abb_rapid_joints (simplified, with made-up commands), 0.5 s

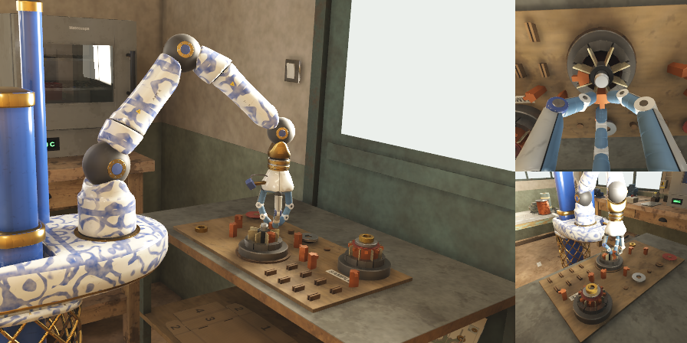R joints -4 32 -28 106 19 48 -91, 485 -141 98, -1 0 -100, 55 84 0, 17, tips 0 -16 146, 16 9 146, -14 8 146. Torso joints 531. Base. Camera -486 -1284 583, 60 76 -23, 79 -61 5
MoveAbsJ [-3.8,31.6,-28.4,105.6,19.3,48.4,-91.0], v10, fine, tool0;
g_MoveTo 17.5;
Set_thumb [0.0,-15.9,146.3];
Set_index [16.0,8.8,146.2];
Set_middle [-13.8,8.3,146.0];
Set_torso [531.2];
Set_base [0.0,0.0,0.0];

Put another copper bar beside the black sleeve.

MoveAbsJ [-3.6,32.0,-28.1,105.9,19.5,47.7,-91.2], v20, fine, tool0;
g_MoveTo 2.8;
Set_thumb [0.0,-3.6,140.5];
Set_index [1.6,-2.7,137.1];
Set_middle [1.0,-0.6,137.5];
Set_base [0.2,0.0,0.0];
